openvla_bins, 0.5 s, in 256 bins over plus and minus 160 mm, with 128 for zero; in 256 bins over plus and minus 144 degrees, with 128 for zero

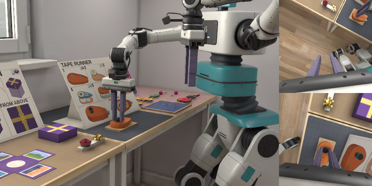R -88 103 1411, -3 98 20, -92 -10 38, 23. L 164 -37 1110, -2 98 20, -8 -20 98, 38. Base. Camera 423, 2 -98 -19

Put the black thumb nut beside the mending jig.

129 126 128 129 98 122 24 128 128 128 128 128 128 76 128 128 128
